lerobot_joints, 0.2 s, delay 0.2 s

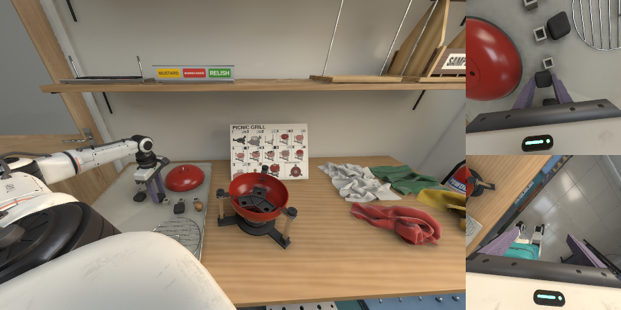R joints 153 36 -112 100 -39 100 -120, 336 -161 1258, 0 0 -100, 0 -100 0, 128. L joints 101 114 -110 87 86 -80 -72, 204 679 881, 1 0 -100, -72 -69 -1, 43. Torso joints 393. Base. Head 50 30. Camera 128 69 1388, 56 66 -50, 77 -64 0
{"right_j1.pos": 152.7, "right_j2.pos": 35.7, "right_j3.pos": -111.5, "right_j4.pos": 100.4, "right_j5.pos": -38.9, "right_j6.pos": 100.3, "right_j7.pos": -120.5, "right_grip.pos": 100, "left_j1.pos": 101.2, "left_j2.pos": 114.1, "left_j3.pos": -109.6, "left_j4.pos": 87.1, "left_j5.pos": 86.0, "left_j6.pos": -80.1, "left_j7.pos": -72.2, "left_grip.pos": 33, "t1.pos": 393.5, "forward.pos": 0.0, "left.pos": 0.0, "turn_left.pos": 0.0, "pan.pos": 50.0, "tilt.pos": 29.9}

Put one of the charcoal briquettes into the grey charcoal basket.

{"right_j1.pos": 152.7, "right_j2.pos": 35.8, "right_j3.pos": -111.5, "right_j4.pos": 100.5, "right_j5.pos": -38.9, "right_j6.pos": 100.3, "right_j7.pos": -120.5, "right_grip.pos": 100, "left_j1.pos": 100.8, "left_j2.pos": 114.4, "left_j3.pos": -107.3, "left_j4.pos": 87.7, "left_j5.pos": 86.0, "left_j6.pos": -82.1, "left_j7.pos": -72.4, "left_grip.pos": 30, "t1.pos": 393.5, "forward.pos": -0.1, "left.pos": 0.0, "turn_left.pos": 0.0, "pan.pos": 50.0, "tilt.pos": 29.9}
